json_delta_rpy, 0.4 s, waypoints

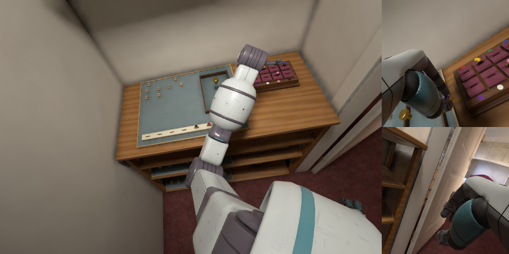R 428 -70 623, 56 12 -82, 83 -17 53, 30, tips 21 33 154, 30 83 155, 6 83 154. L 724 491 916, 7 6 -100, -81 -58 -10, 0, tips 21 -44 153, 24 -72 155, 9 -56 79. Base. Camera 61 249 1604, 38 40 -83, 51 -84 -18

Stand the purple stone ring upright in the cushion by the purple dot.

{"right": {"position": {"x": 0.0, "y": -0.1, "z": 0.1}, "rotation": {"roll": 0.1, "pitch": 0.0, "yaw": 0.1}, "thumb": {"thumb_x": -0.1, "thumb_y": 0.0, "thumb_z": 0.0}, "index": {"index_x": 0.0, "index_y": -0.4, "index_z": -0.4}, "middle": {"middle_x": 0.0, "middle_y": 0.2, "middle_z": 0.1}}, "left": {"position": {"x": 60.5, "y": -29.3, "z": -24.7}, "rotation": {"roll": 0.1, "pitch": -0.5, "yaw": -0.5}, "thumb": {"thumb_x": 0.8, "thumb_y": -7.2, "thumb_z": -2.1}, "index": {"index_x": 1.1, "index_y": 7.3, "index_z": -2.2}, "middle": {"middle_x": 0.0, "middle_y": 0.0, "middle_z": -0.1}}, "base": {"forward": 0.1, "left": 0.0, "turn_left": 0.0}}
